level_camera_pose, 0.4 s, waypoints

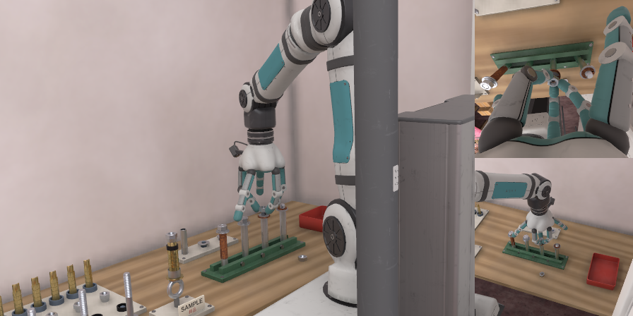R 40 396 1341, 0 100 0, 96 0 -27, 15, tips 0 -16 146, 104 -34 137, 8 12 146, -9 13 147, -103 -33 137. Camera 1337, -1 20 98, 100 5 0
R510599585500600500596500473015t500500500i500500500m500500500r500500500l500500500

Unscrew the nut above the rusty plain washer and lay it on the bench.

R510599585500600500583500556000t500513493i492503505m494490494r508488493l510503506
